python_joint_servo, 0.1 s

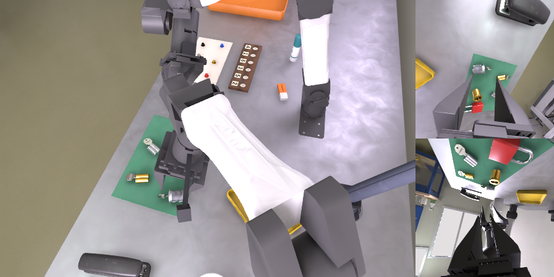R joints 8 17 88 73 32 -113, 415 -124 158, -9 85 -53, -86 -33 -38, 21. L joints 48 22 83 67 106 -39, 358 74 112, 29 8 -95, 95 6 29, 50. Camera 212 270 662, 16 -51 -84, -97 -24 -4
right.servo_j([0.143, 0.292, 1.529, 1.267, 0.555, -1.976])
right.gripper.move(0.021)
left.servo_j([0.842, 0.377, 1.454, 1.172, 1.842, -0.673])
left.gripper.move(0.050)

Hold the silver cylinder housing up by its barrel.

left.servo_j([0.806, 0.423, 1.386, 1.212, 1.798, -0.501])
